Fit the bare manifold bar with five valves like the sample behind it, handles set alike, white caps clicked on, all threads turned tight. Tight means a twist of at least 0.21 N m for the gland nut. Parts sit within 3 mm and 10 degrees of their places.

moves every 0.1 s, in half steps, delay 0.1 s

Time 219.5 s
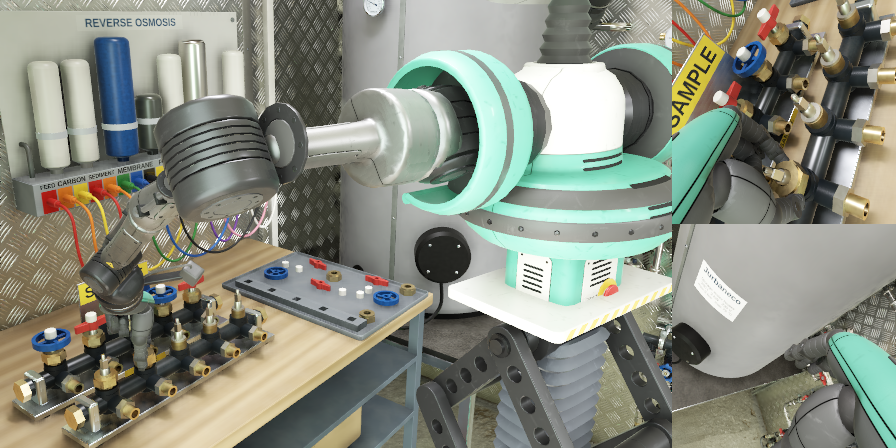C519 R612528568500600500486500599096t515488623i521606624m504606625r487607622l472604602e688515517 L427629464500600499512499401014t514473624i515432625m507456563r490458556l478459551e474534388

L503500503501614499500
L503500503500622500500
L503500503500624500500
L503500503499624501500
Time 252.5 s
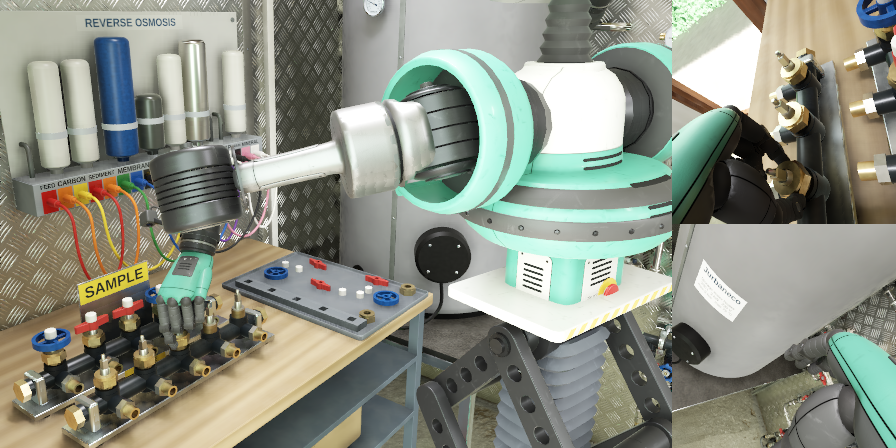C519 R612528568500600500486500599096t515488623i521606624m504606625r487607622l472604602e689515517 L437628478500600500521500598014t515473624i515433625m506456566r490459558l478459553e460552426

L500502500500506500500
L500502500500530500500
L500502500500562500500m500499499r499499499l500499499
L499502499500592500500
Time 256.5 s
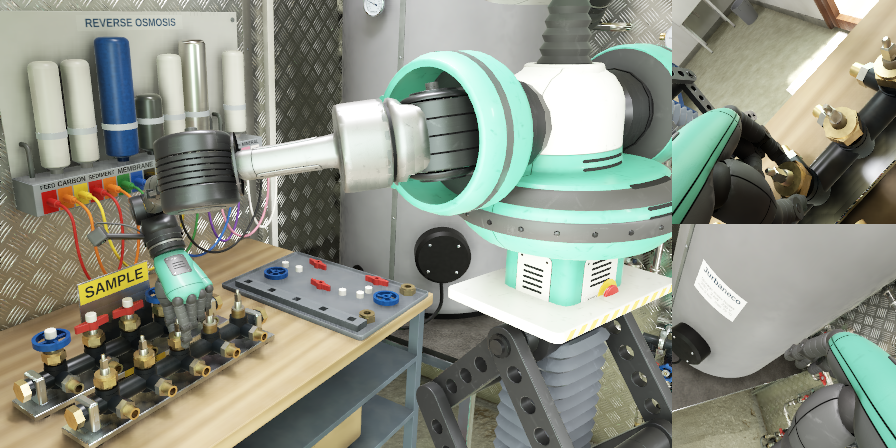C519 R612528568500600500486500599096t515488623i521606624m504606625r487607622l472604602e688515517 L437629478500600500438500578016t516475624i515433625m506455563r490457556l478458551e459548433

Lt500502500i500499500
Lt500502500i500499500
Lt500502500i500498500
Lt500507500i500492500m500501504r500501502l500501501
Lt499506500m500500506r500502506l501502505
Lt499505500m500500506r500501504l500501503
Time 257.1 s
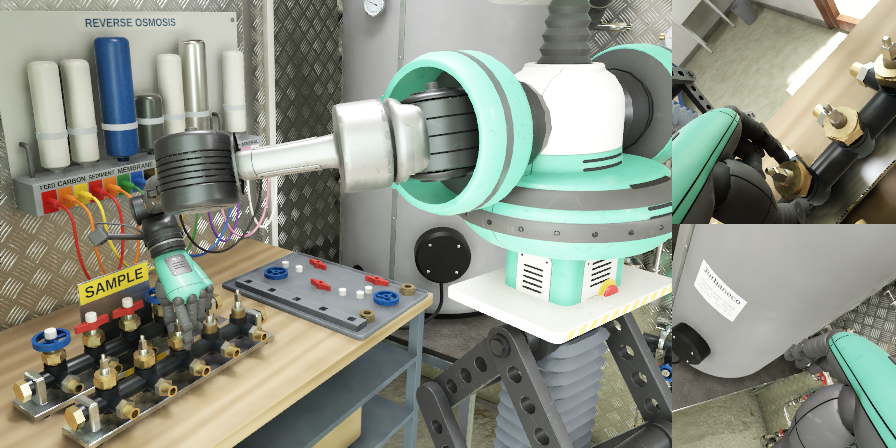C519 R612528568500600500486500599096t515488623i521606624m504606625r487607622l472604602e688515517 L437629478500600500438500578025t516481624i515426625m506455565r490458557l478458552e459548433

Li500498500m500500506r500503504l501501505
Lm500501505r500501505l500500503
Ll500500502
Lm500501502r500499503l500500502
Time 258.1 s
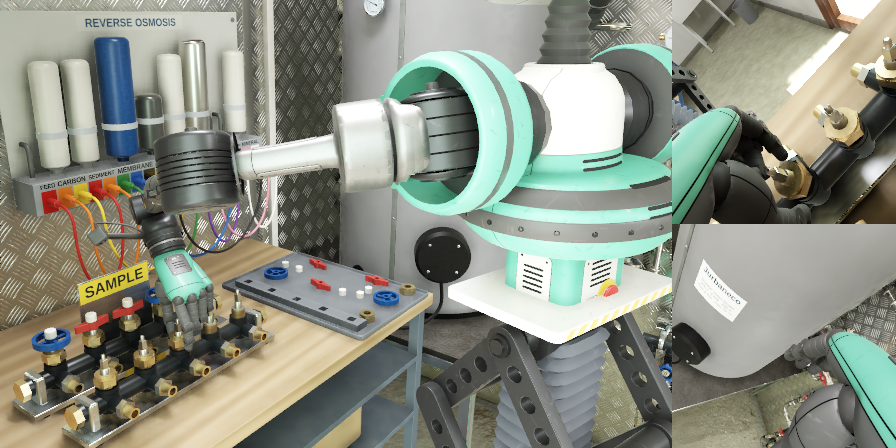C519 R612528568500600500486500599096t515488623i521606624m504606625r487607622l472604602e688515517 L438629478500600500435500576029t515484624i515423625m506457574r490460566l479461559e459548433

L499496501500402500500
L500498500500388500500
L500500497501382501500e505490431
L500500497501380501500
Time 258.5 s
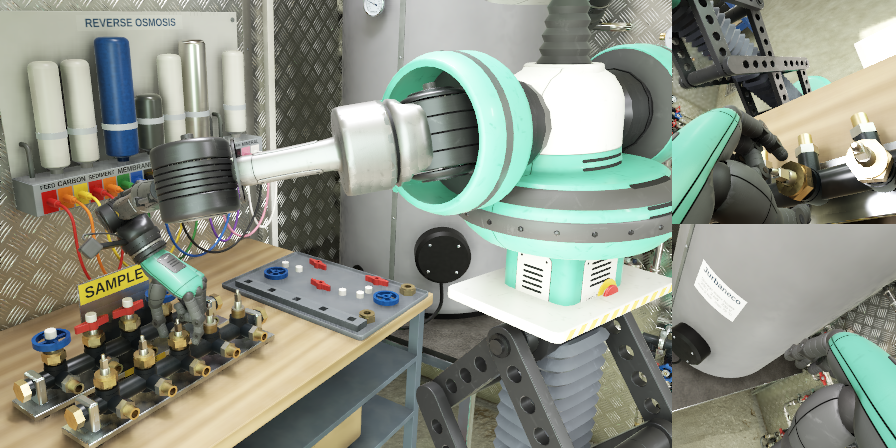C519 R612528568500600500486500599096t515488623i521606624m504606625r487607622l472604602e688515517 L437628479500600499403500524029t515484624i515423625m506457574r490460566l479461559e459550427

L499498499503380500500
L500498500503380500500
L500500500503380500500
L501500499503382500500
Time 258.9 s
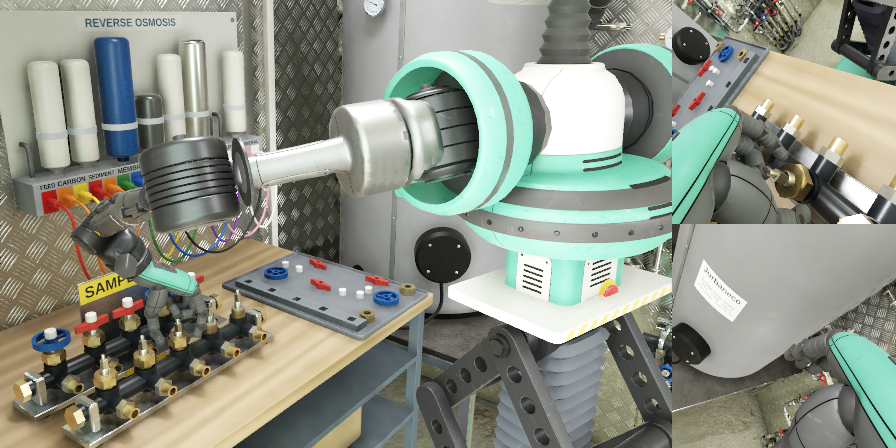C519 R612528568500600500486500599096t515488623i521606624m504606625r487607622l472604602e688515517 L437628478499600499417499444029t515484624i515423625m506457574r490460566l479461559e463546410

L501500499501388501500
L501500499500396500500
L503500500501412501500
L501498501501426501500
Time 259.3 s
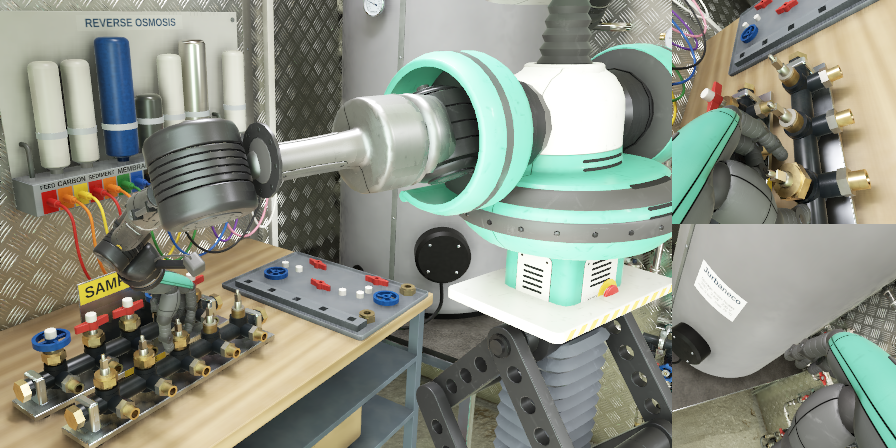C519 R612528568500600500486500599096t515488623i521606624m504606625r487607622l472604602e688515517 L437628478500600499482499402029t515484624i515423625m506457574r490460566l479461559e469539395

L501498501501438501500
L501500501501444499500
L503500500501448499500
L503500500500448500500
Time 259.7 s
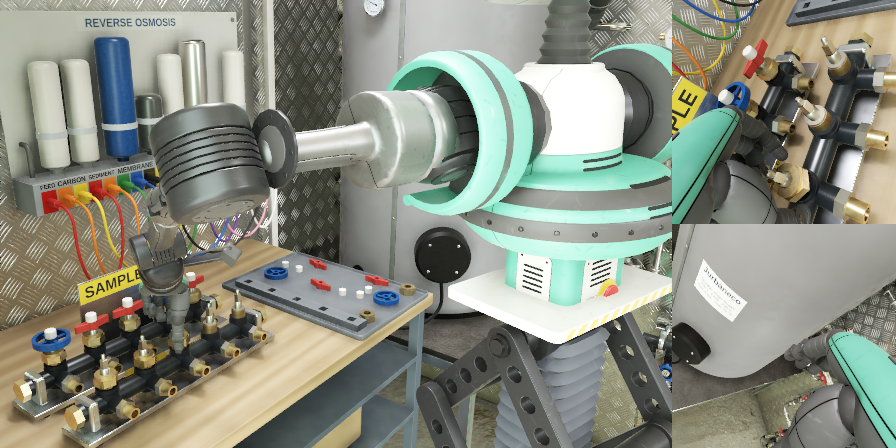C519 R612528568500600500486500599096t515488623i521606624m504606625r487607622l472604602e688515517 L437628478500600499527499404029t515484624i515423625m506457574r490460566l479461559e472535390

L501500499499444501500
L500500500499436501500
L500500500500428500500
L500500500501412501500
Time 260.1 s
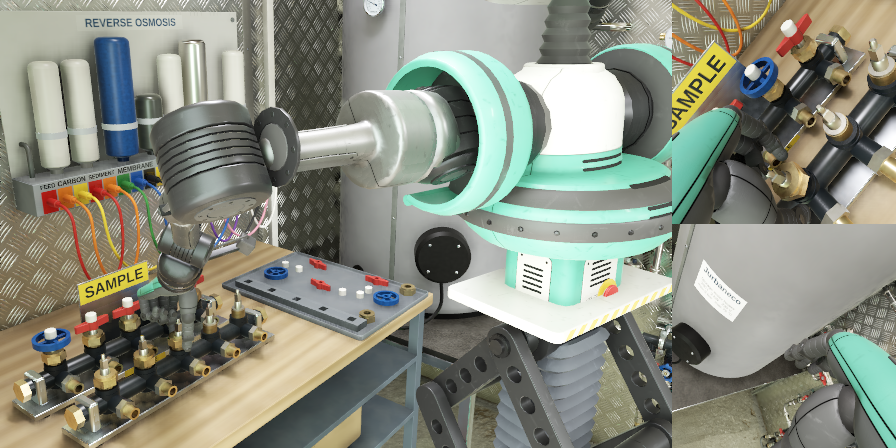C519 R612528568500600500486500599096t515488623i521606624m504606625r487607622l472604602e688515517 L437628478501600499562499422029t515484624i515423625m506456574r490460566l479461559e473535390

L500500500500394503500
L499500501499382501500
L499498501499380501500e460542579
L500498500497380500500
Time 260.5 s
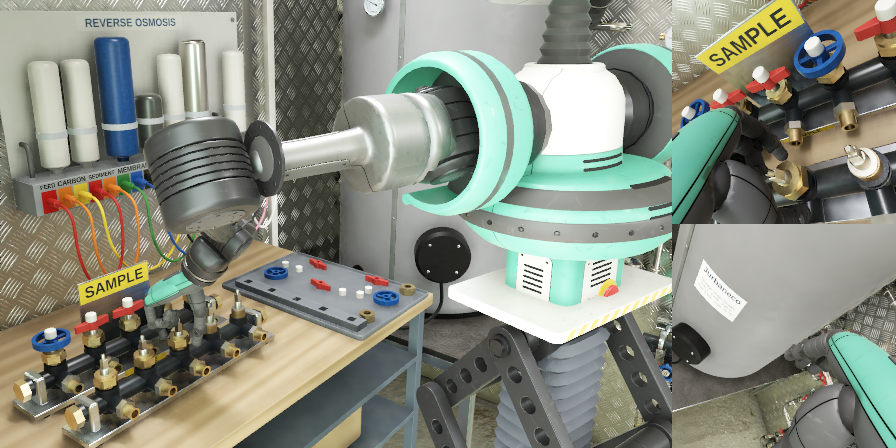C519 R612528568500600500486500599096t515488623i521606624m504606625r487607622l472604602e688515517 L437628478501600501598500479029t515484624i515423625m506456574r490460566l479461559e468540396

L499498501496380501500
L503500500496378499500
L503498500497380500500e481530589
L503498500496394499500
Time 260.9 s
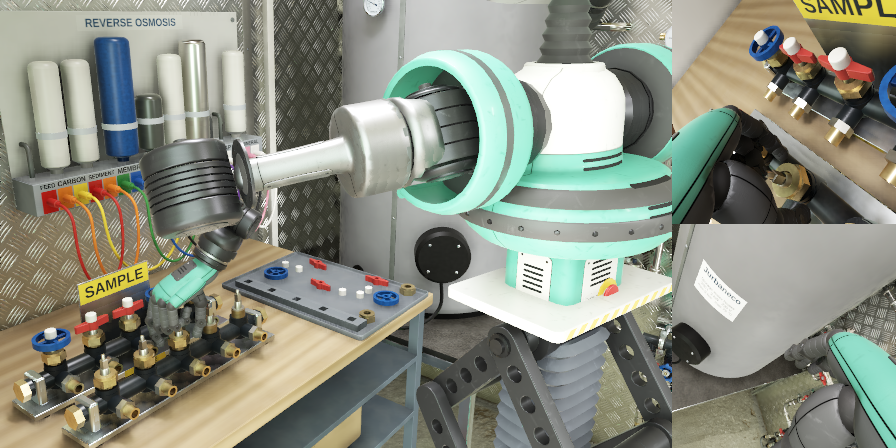C519 R612528568500600500486500599096t515488623i521606624m504606625r487607622l472604602e688515517 L437628478500600502581499559029t515484624i515423625m506456574r490460566l479461559e462548413

L501498501496414499500
L503498500497446497500
hold
hold
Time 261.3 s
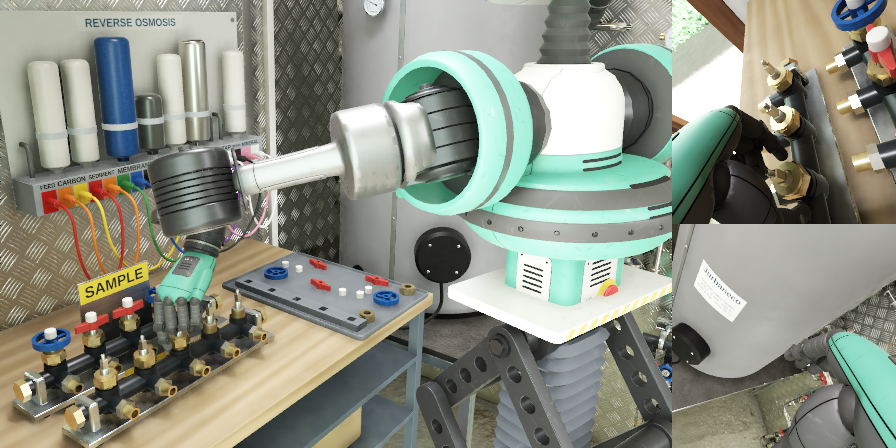C519 R612528568500600500486500599096t515488623i521606624m504606625r487607622l472604602e688515517 L437628478499600500533500594029t515484624i515423625m506456574r490460566l479461559e460552424

hold
L500500500500500500500t500498500i500502500
Lt500495500i500505500
L500502500i500505500
Lt500496500i500505500
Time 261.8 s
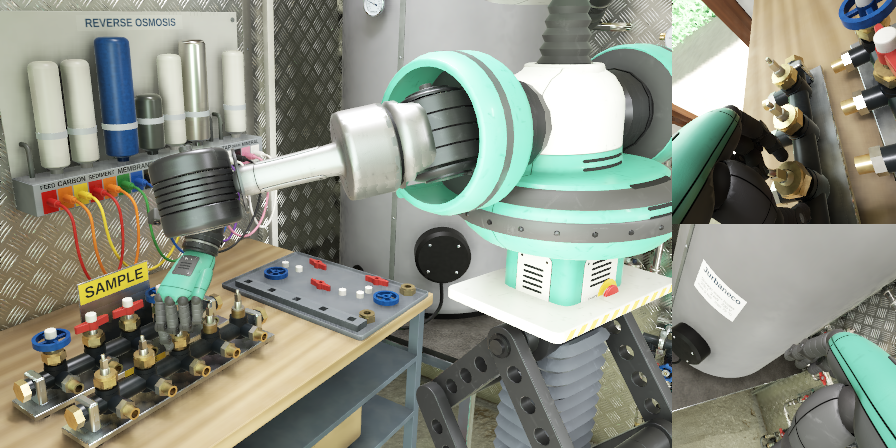C519 R612528568500600500486500599096t515488623i521606624m504606625r487607622l472604602e688515517 L437628478500600500531500595026t515482624i515425625m506457574r490460566l479461559e460552425

Lt500496500i500505500
Lt500496500i500505500
Lt500496500i500505500
Lt500496500i499500500
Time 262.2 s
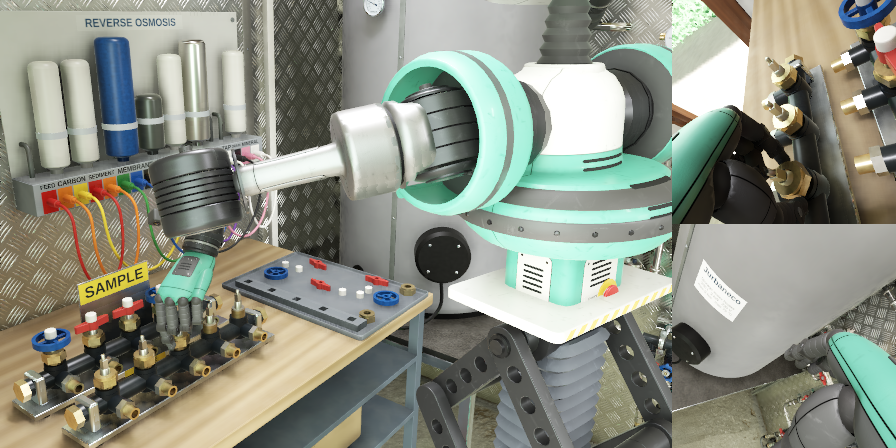C519 R612528568500600500486500599096t515488623i521606624m504606625r487607622l472604602e688515517 L437628478500600500531500595018t515477624i515430626m506457574r490460566l479461559e460552425

Lt500496500
Lt500498500i500505499
Lt500491498i502514497m500500498r500500498l500500498
Lt501484495i503521494m500500497r500500497
Lt501481494i503522493m500500497r500500497l501500497
L500500500t501480494i503522493m500500497r500500497
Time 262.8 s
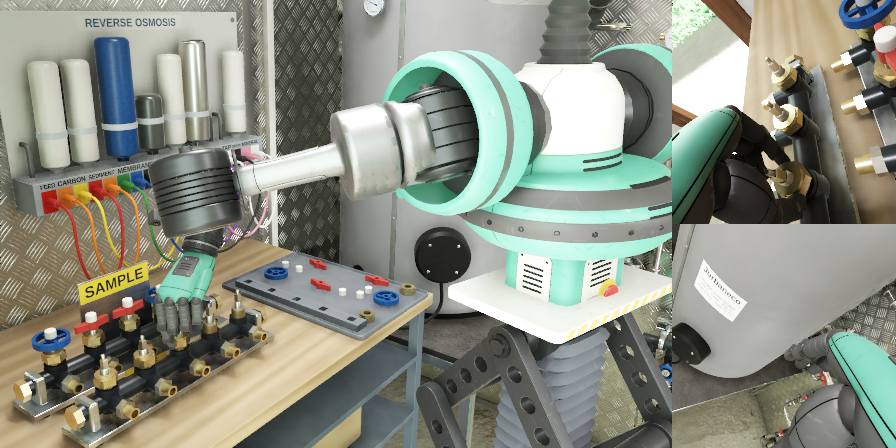C519 R612528568500600500486500599096t515488623i521606624m504606625r487607622l472604602e688515517 L437628478500600500531500595014t515473624i515433625m506457572r490460564l479461558e460552425

Lm500500497r500500497l501499498
L500502500m500500497r500500497l500500498
Lm500500497r500500497l500500498
L501502501
Lt502480494m500500497r500499497l500499498
hold
L500502500500504500500m500500497l500499498
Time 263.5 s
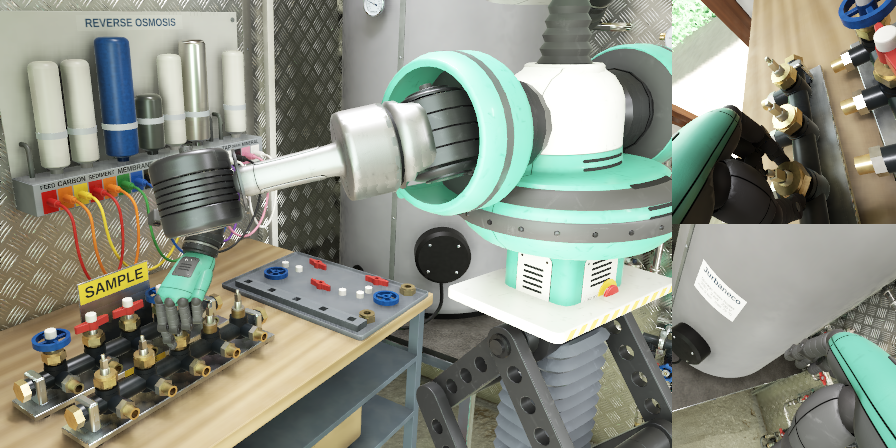C519 R612528568500600500486500599096t515488623i521606624m504606625r487607622l472604602e688515517 L437629478500600500531500595014t515473624i515433625m506456566r490460559l479460553e460552425

L500504500500526500500
L500504500500556500500m500499498r500499499l500499499
L500504500500586500500
L500504500500606500500
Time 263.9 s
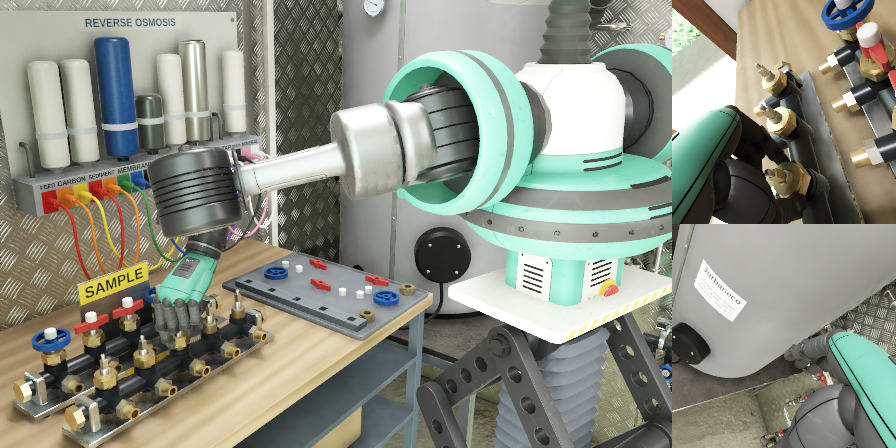C519 R612528568500600500486500599096t515488623i521606624m504606625r487607622l472604602e688515517 L437629478500600500548500588014t515473624i515433625m506456563r490459557l478459551e460551422

L500504500499616499500t501481494r499498499
L500504500499620499500
L500504500501620499500
L501504501501620499500
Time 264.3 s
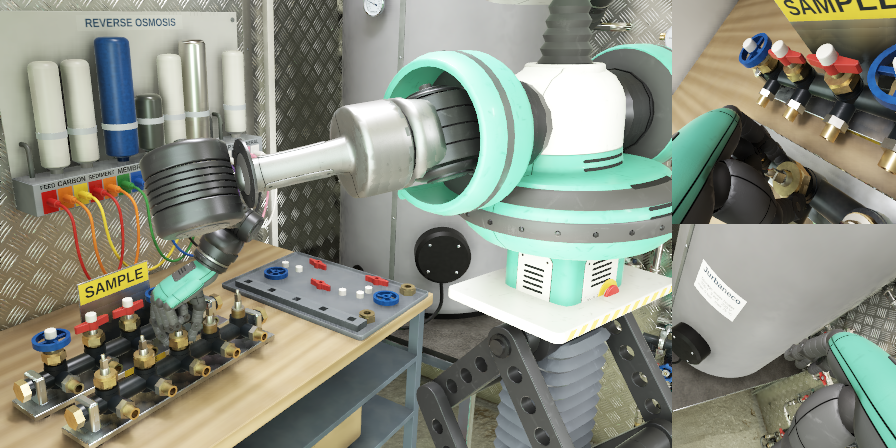C519 R612528568500600500486500599096t515488623i521606624m504606625r487607622l472604602e688515517 L437629478500600499595500530014t515473624i515433625m506455563r490457556l478458551e463546407

L501504501501620499500
L501504501501618499500
L503504500501606499500
L503504500501590499500
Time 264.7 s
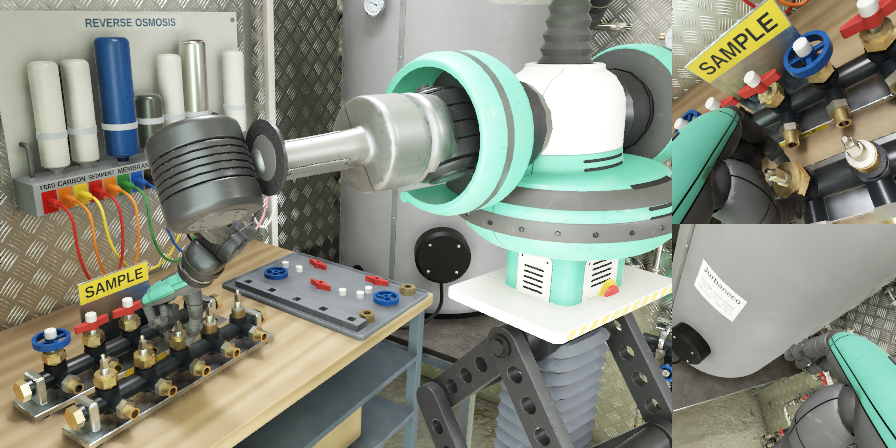C519 R612528568500600500486500599096t515488623i521606624m504606625r487607622l472604602e688515517 L437629478500600499587499451014t514473624i515433625m506455563r490457556l478458551e470538393

L503504500501576499500
L501504501503564500500
L501504501503554500500
L500502500500550500500
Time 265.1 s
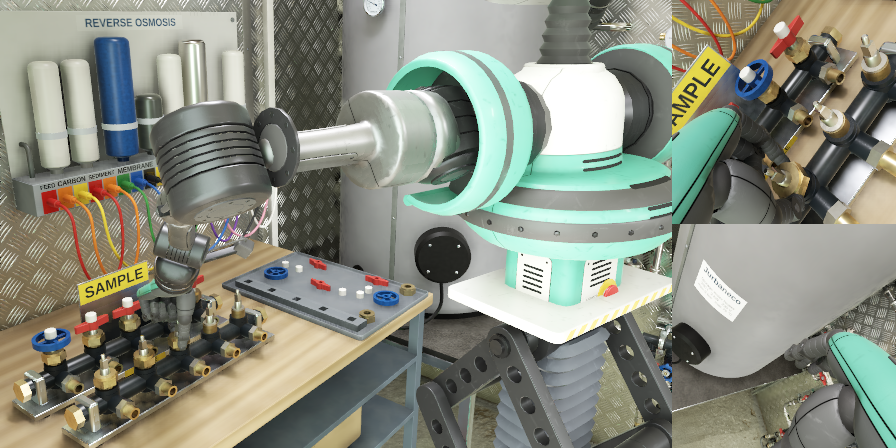C519 R612528568500600500486500599096t515488623i521606624m504606625r487607622l472604602e688515517 L437629478500600499548499412014t514473624i515433625m506455563r490457556l478458551e472535390

L500504500500552500500
L501504501500556500500
L503504500500560500500
L503504500499574499500
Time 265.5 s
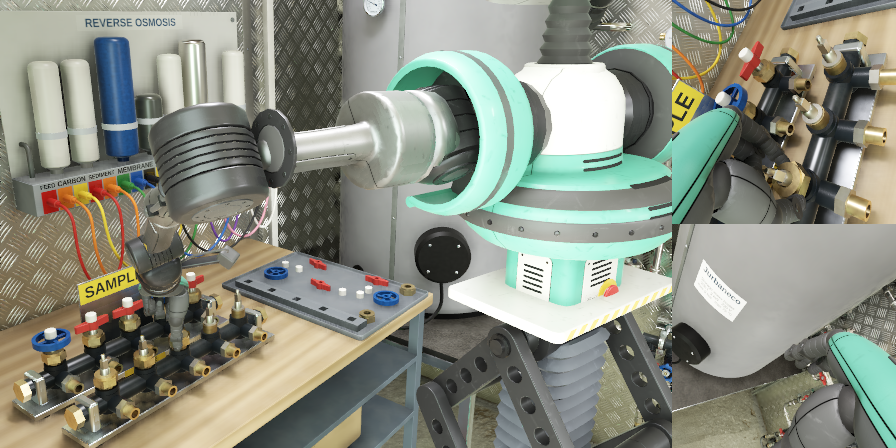C519 R612528568500600500486500599096t515488623i521606624m504606625r487607622l472604602e688515517 L437629478499600500514500401015t515474624i515433625m506455563r490457556l478458551e471536391

L501502501500590497500
L501502501500606497500
L503502503501614499500
L504502501500618500500e467540586
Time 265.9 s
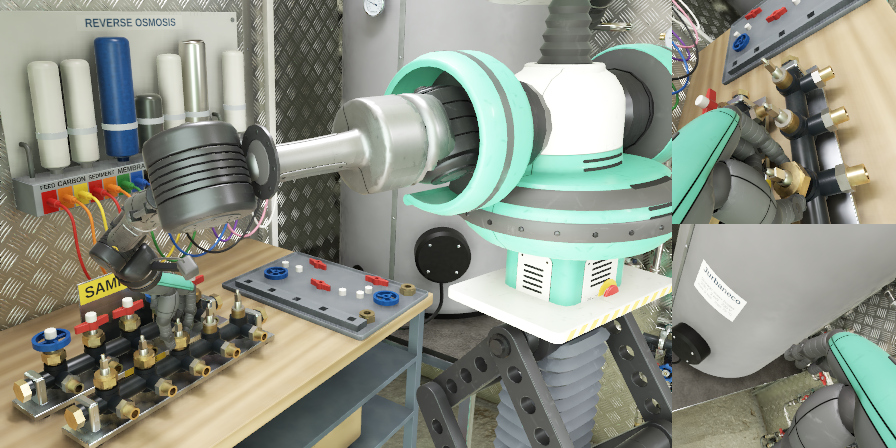C519 R612528568500600500486500599096t515488623i521606624m504606625r487607622l472604602e688515517 L437629478499600500457500410015t515474624i515434625m506455563r490457556l478458551e467541399

L503502500499620499500
L501502501499620499500
L501502501499620499500e482524596
L503502500497620500500
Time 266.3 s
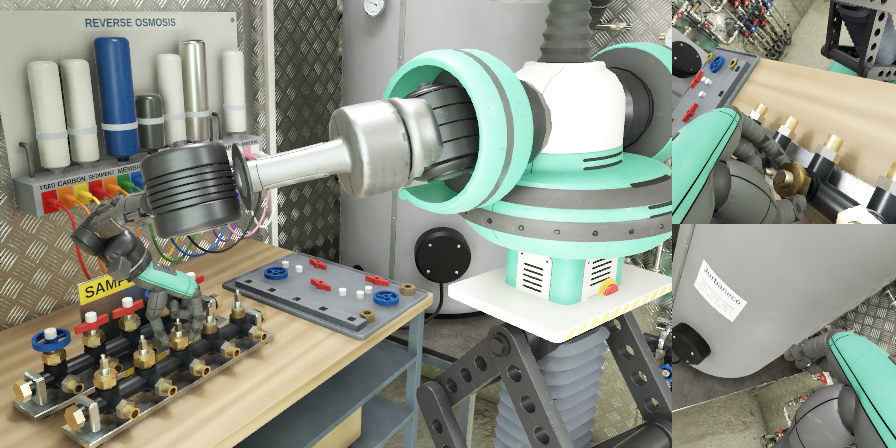C519 R612528568500600500486500599096t515488623i521606624m504606625r487607622l472604602e689515517 L437629478500600501405500470015t515474624i515434625m506455563r490457556l478458551e461549416

L501502499497620500500e492502572
L500502500497610500500
L500502500497596500500
L500502500499568501500
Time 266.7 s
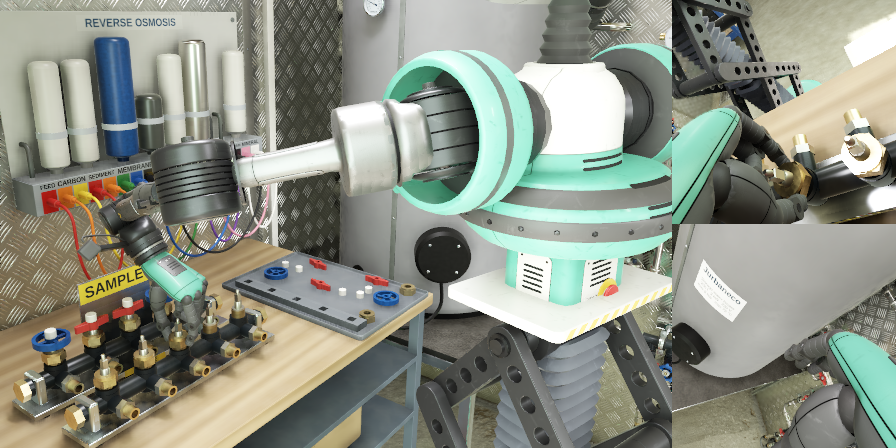C519 R612528568500600500486500599096t515488623i521606624m504606625r487607622l472604602e688515517 L437629478500600501412500548015t516474624i515434625m506455563r490457556l478458551e459550430

L500500500500534500500
hold
hold
Lt499485496i502514496
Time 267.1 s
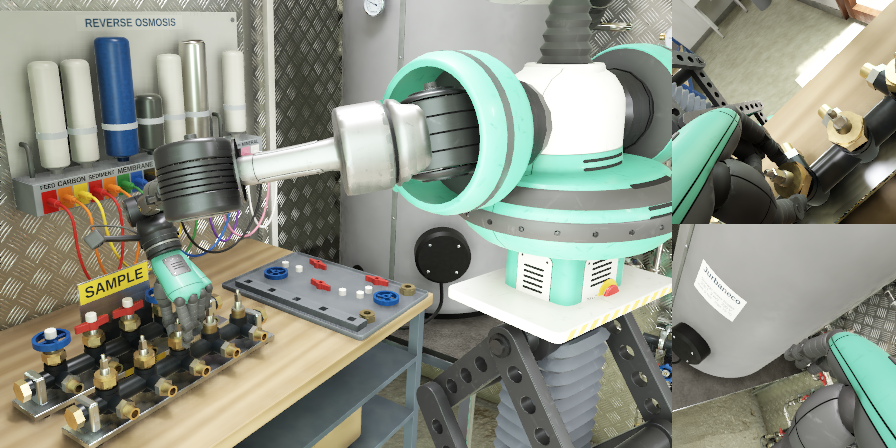C519 R612528568500600500486500599096t515488623i521606624m504606625r487607622l472604602e688515517 L437629478500600501431500572015t516474624i515434625m506455563r490457556l478458551e459550432

Lt499492499i501507499
Lt500499500i500501500
Lt500501500i500499500
Lt500501500
Lt500502500i500499500
Lt500503500i500498500
Lt499508500i500490500m500501504r500501504l501502502
Lt499506500i500491500m500502507l501502503
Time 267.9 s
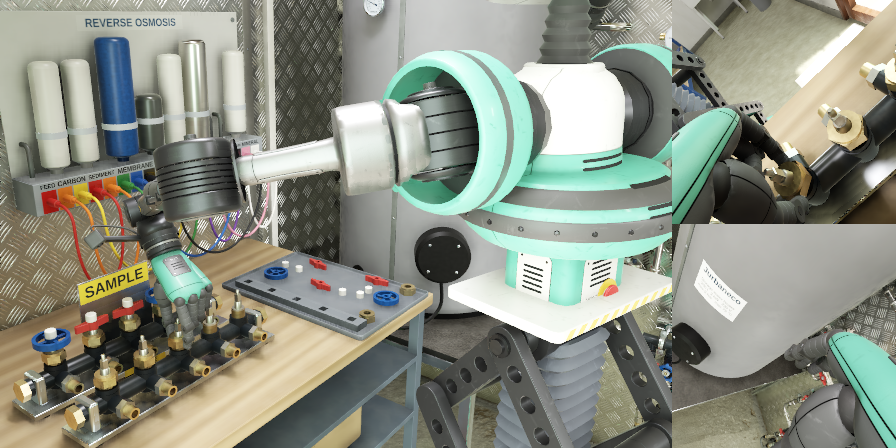C519 R612528568500600500486500599096t515488623i521606624m504606625r487607622l472604602e688515517 L437629478500600500431500572020t516477624i515431626m506455563r490457556l478458551e459550432

Li500495500m500501508r500502507l501502505
L500500500m500500507l500501504
Lm500499505r500499503
Lm500499504r500500502l500500502
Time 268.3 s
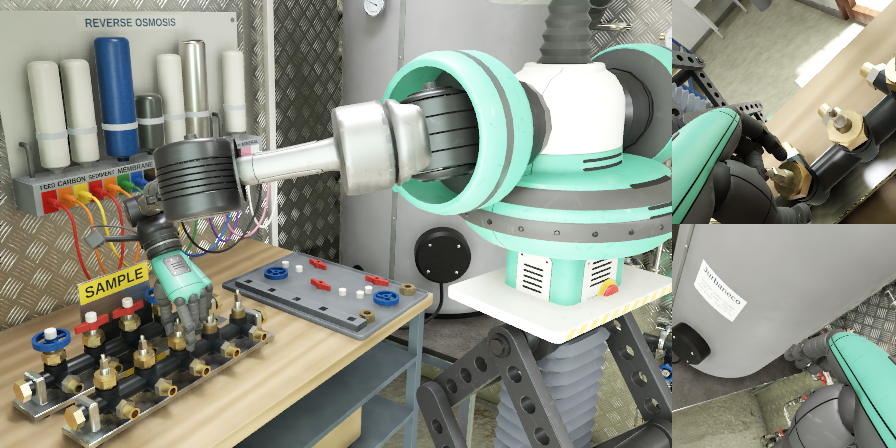C519 R612528568500600500486500599096t515488623i521606624m504606625r487607622l472604602e688515517 L437629478500600500431500572029t515483624i515423626m506457571r490459563l479461556e459550432

Lr500500502
Ll501500502
L499498499
Lr500501501
L500498500500484500500
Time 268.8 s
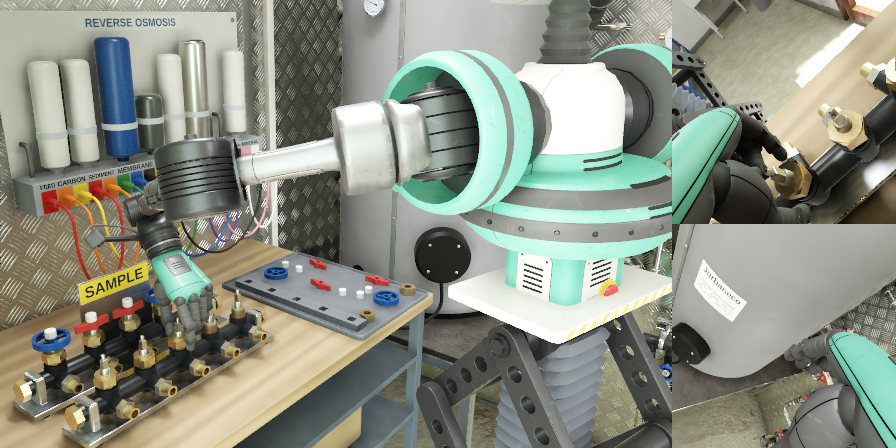C519 R612528568500600500486500599096t515488623i521606624m504606625r487607622l472604602e688515517 L437629478500600500431500572029t515484624i515423626m506456575r490459565l479461559e459550432

L500496500500454500500m499500500
L500494500500422500500e500496477
L500496500500396500500m500500499
L500498500500382500500
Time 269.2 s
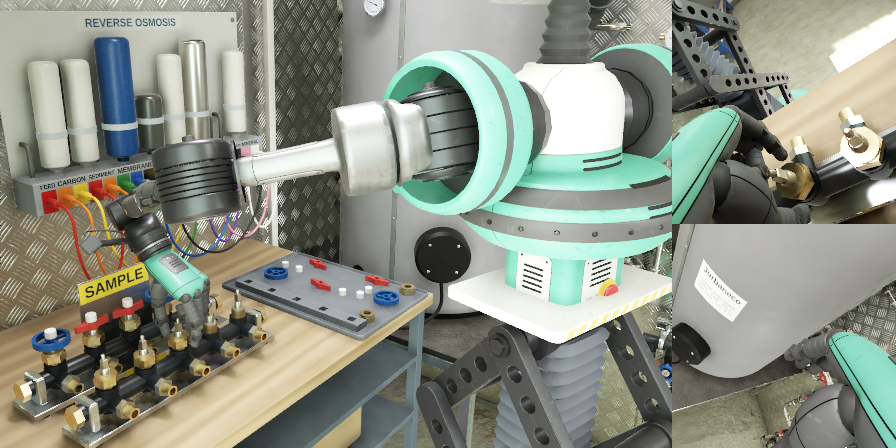C519 R612528568500600500486500599096t515488623i521606624m504606625r487607622l472604602e688515517 L437628478500600500409500541029t515484624i515423626m506456575r490460566l479461559e459550430

L500500500500378500500
L500500500503376500500
L500500500503376500500
L499498499503376500500
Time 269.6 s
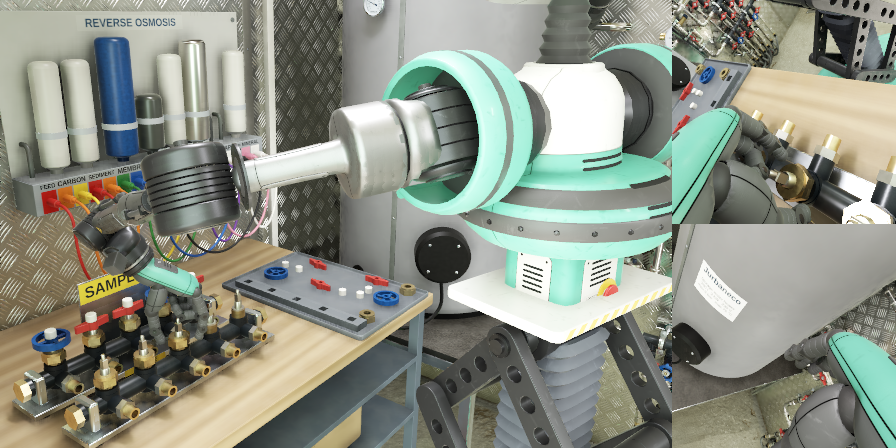C519 R612528568500600500486500599096t515488623i521606624m504606625r487607622l472604602e688515517 L437629479500600499409499458029t515484624i515423626m506456574r490460566l479461559e461549416

L500498500501376501500
L500498500501382501500
L501500499501396501500
L501500499501408501500
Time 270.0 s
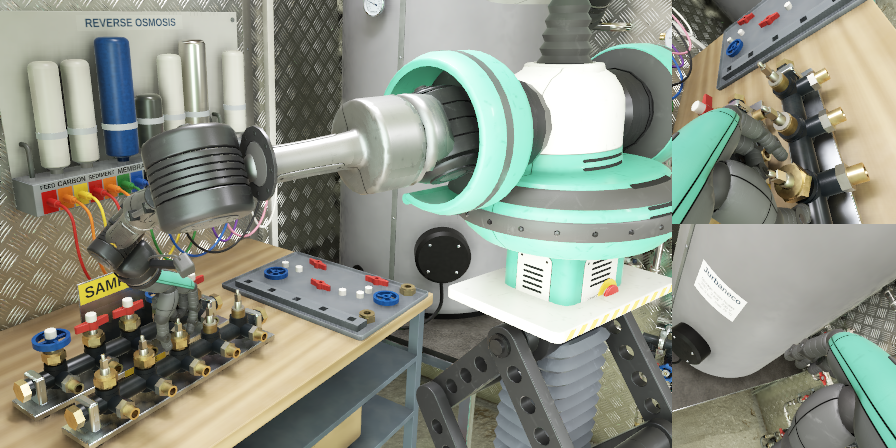C519 R612528568500600500486500599096t515488623i521606624m504606625r487607622l472604602e688515517 L437628478500600499470499405029t515484624i515423626m506456574r490460566l479461559e467541398

L501500501503422500500
L501498501503434500500
Re500500500 L501498501501444501500e511492483
L501498501500448500500
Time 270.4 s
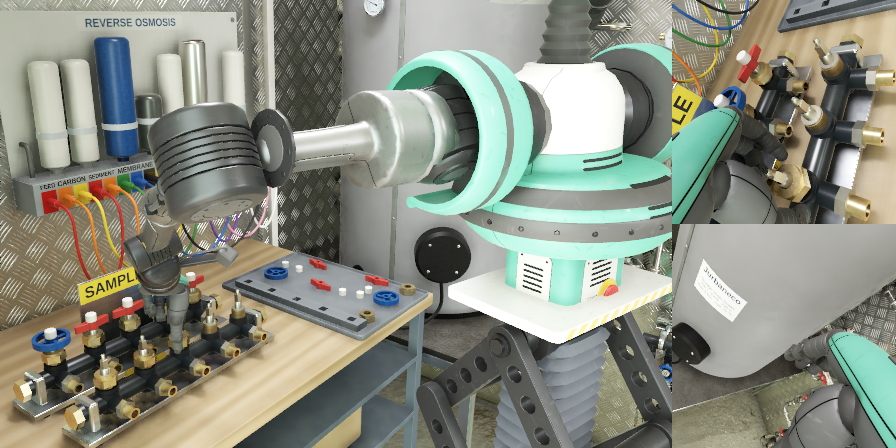C519 R612528568500600500486500599096t515488623i521606624m504606625r487607622l472604602e688515517 L437628478500600500522500402029t515484624i515423626m506456574r490460566l479461559e471535391

L501500501500448500500
L501502499500446500500
L500500500500440500500
L500500500500428500500
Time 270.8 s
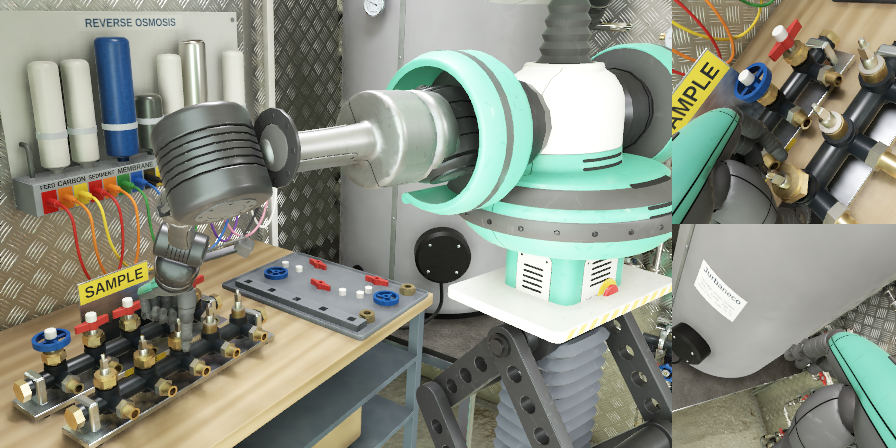C519 R612528568500600500486500599096t515488623i521606624m504606625r487607622l472604602e688515517 L437628479500600500555500417029t515484624i515423626m506456574r490460566l479461559e473535389

L500500500499416501500m500501501
L500500500500402503500
L500500500499388501500
L500500500499378501500
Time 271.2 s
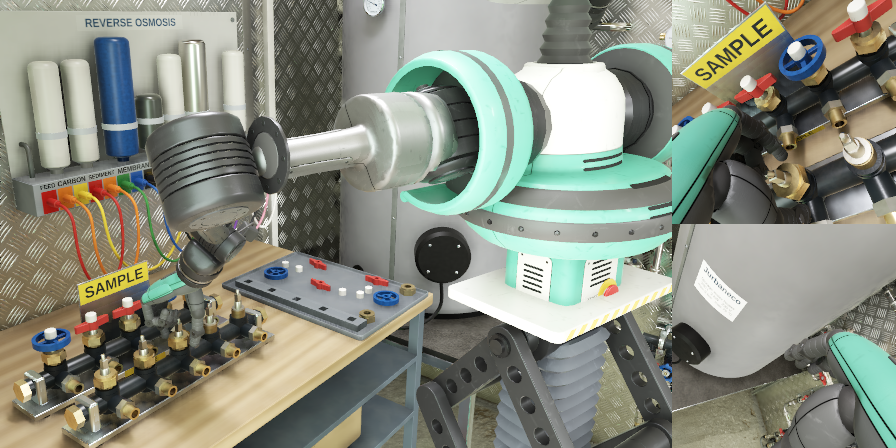C519 R612528568500600500486500599096t515488623i521606624m504606625r487607622l472604602e688515517 L437628479500600501593500463029t515484624i515423626m506457575r490460566l479461559e470538393

L500500500497376500500m500500499
L500500500497376500500e467546595
L500500500497376500500
L503498500497386500500
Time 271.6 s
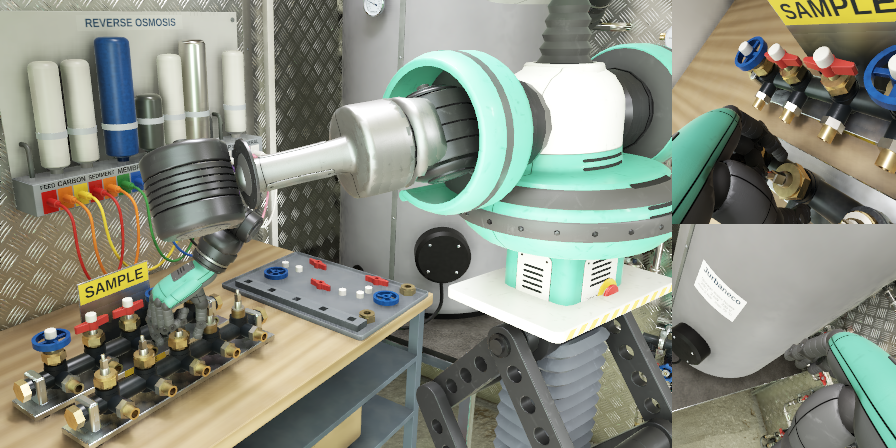C519 R612528568500600500486500599096t515488623i521606624m504606625r487607622l472604602e688515517 L437628478500600502589499546029t515484624i515423626m506456574r490460566l479461559e463547408

L504500501496404499500e488524571
L504500501496434499500
hold
L503498500499490499500
